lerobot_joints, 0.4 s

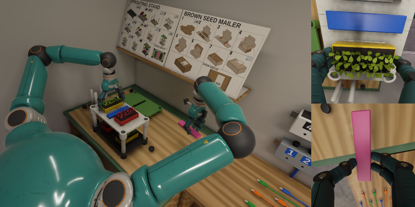R joints 146 72 -109 90 118 -86 61, 544 -240 193, -1 0 -100, 94 -33 -1, 23, tips 0 -20 145, 12 21 147, -12 21 147. L joints 143 75 -94 110 117 -88 52, 458 180 200, 0 -1 -100, -98 18 0, 112, tips 0 66 146, 12 -63 147, -12 -63 147. Torso joints 374. Base. Camera -109 -415 768, 71 42 -57, 55 -83 8
{"right_j1.pos": 146.1, "right_j2.pos": 71.9, "right_j3.pos": -108.7, "right_j4.pos": 90.2, "right_j5.pos": 118.4, "right_j6.pos": -86.1, "right_j7.pos": 61.1, "right_grip.pos": 18, "right_thumb_x.pos": 0.0, "right_thumb_y.pos": -19.6, "right_thumb_z.pos": 145.2, "right_index_x.pos": 11.5, "right_index_y.pos": 20.8, "right_index_z.pos": 146.8, "right_middle_x.pos": -11.5, "right_middle_y.pos": 20.5, "right_middle_z.pos": 146.5, "left_j1.pos": 142.8, "left_j2.pos": 75.4, "left_j3.pos": -94.0, "left_j4.pos": 110.4, "left_j5.pos": 117.2, "left_j6.pos": -88.3, "left_j7.pos": 52.0, "left_grip.pos": 89, "left_thumb_x.pos": 0.0, "left_thumb_y.pos": 66.0, "left_thumb_z.pos": 145.6, "left_index_x.pos": 11.5, "left_index_y.pos": -63.4, "left_index_z.pos": 147.2, "left_middle_x.pos": -11.5, "left_middle_y.pos": -63.2, "left_middle_z.pos": 146.9, "t1.pos": 373.7, "forward.pos": 0.0, "left.pos": 0.0, "turn_left.pos": 0.0}

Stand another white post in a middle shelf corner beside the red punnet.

{"right_j1.pos": 146.2, "right_j2.pos": 71.9, "right_j3.pos": -108.6, "right_j4.pos": 90.2, "right_j5.pos": 118.5, "right_j6.pos": -86.2, "right_j7.pos": 61.1, "right_grip.pos": 7, "right_thumb_x.pos": 0.0, "right_thumb_y.pos": -4.9, "right_thumb_z.pos": 139.4, "right_index_x.pos": 11.5, "right_index_y.pos": 9.4, "right_index_z.pos": 143.4, "right_middle_x.pos": -11.5, "right_middle_y.pos": 8.6, "right_middle_z.pos": 142.6, "left_j1.pos": 146.5, "left_j2.pos": 75.3, "left_j3.pos": -93.4, "left_j4.pos": 105.7, "left_j5.pos": 120.2, "left_j6.pos": -93.1, "left_j7.pos": 49.2, "left_grip.pos": 97, "left_thumb_x.pos": 0.0, "left_thumb_y.pos": 70.8, "left_thumb_z.pos": 145.6, "left_index_x.pos": 11.5, "left_index_y.pos": -68.1, "left_index_z.pos": 147.2, "left_middle_x.pos": -11.5, "left_middle_y.pos": -69.1, "left_middle_z.pos": 146.9, "t1.pos": 373.4, "forward.pos": 0.0, "left.pos": 0.1, "turn_left.pos": 0.0}
